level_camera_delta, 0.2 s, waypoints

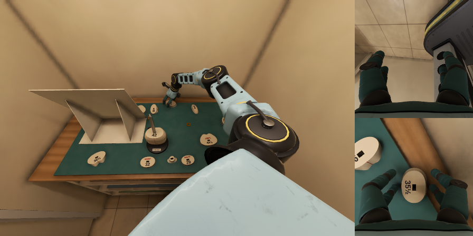R -60 593 651, -31 94 17, 50 1 87, 68, tips 19 -42 132, 19 41 131, -19 42 131, -19 -43 131. L -109 974 -375, 39 90 -21, 8 19 98, 112, tips 19 66 131, 19 -66 131, -19 -66 131, -19 66 131. Base. Head -46 50. Camera 1479, 0 77 64, 100 0 0

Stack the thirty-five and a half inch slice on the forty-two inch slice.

R501500499502500510505t500498500i500503500m500502500r500498500 L500500500500500500500 B500500500
